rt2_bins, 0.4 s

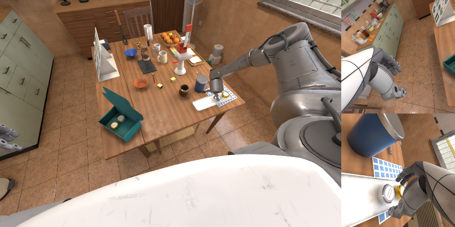R 599 -529 63, -15 -37 -92, 86 -51 6, 71, tips 11 7 134, 25 95 135, 7 94 135, -11 43 71. L 362 439 387, 0 -1 -100, -77 -64 0, 43, tips 14 -21 134, 25 -80 135, 7 -80 135, -11 -81 132. Base. Head -15 58. Camera 122 -18 746, 51 -14 -85, -26 -97 0

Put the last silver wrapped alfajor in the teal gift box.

0 130 120 99 128 128 128 79 128 128 128 128 128 128 128 128 128 128 128 128 128 128 128 128 128 128 149 128 128 128 128 128 128 128 128 128 128 128 128 128 128 128 128 128
